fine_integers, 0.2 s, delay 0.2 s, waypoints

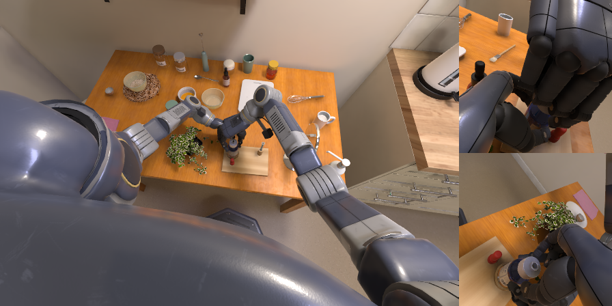R 412 142 120, 0 -1 -100, -60 80 0, 27, tips 14 18 124, 15 76 126, 7 44 74, -10 41 66, -21 39 60. L 414 141 74, -60 -57 -56, -69 73 0, 37, tips 15 -19 124, 24 -71 125, 6 -72 125, -10 -43 56, -22 -42 50. Base. Head 22 66. Camera 89 24 783, 38 15 -91, 38 -93 0
41201,14218,11975,9948,-29773,87,2673,1443,1799,12420,1480,7577,12568,663,4367,7405,-1012,4056,6558,-2126,3886,5952,41387,14062,7438,8107,-20431,4352,3717,1527,-1914,12424,2379,-7096,12533,612,-7166,12513,-1033,-4298,5616,-2197,-4180,5050,0,0,0,3873,11502

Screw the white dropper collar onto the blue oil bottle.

41214,14225,11960,9684,-29818,89,1525,1453,2535,12423,1488,6543,12573,663,4389,7358,-1016,4058,6576,-2150,3919,5854,41382,14076,7457,8201,-20399,4399,2325,1882,-5624,11118,2165,-5280,12024,554,-5437,11891,-1067,-4238,5590,-2161,-4181,5035,8,-10,-2,3859,11486
